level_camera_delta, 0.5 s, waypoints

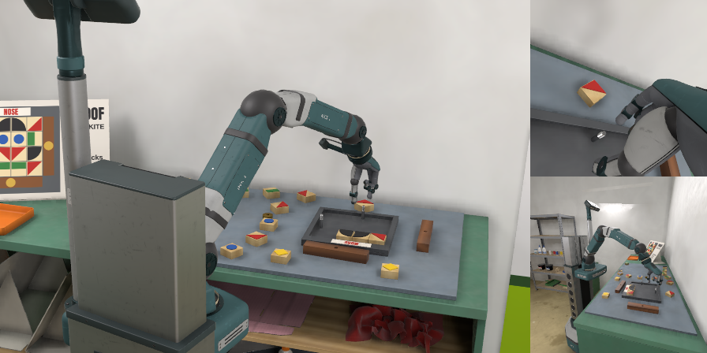R 275 730 1924, -8 100 -1, 70 6 71, 34, tips 15 13 125, 15 81 125, 6 43 74. Base. Camera 821, 1 33 94, 100 -2 0

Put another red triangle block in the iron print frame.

R523505568524528509499t500500500i500500500m500500500 B500500500
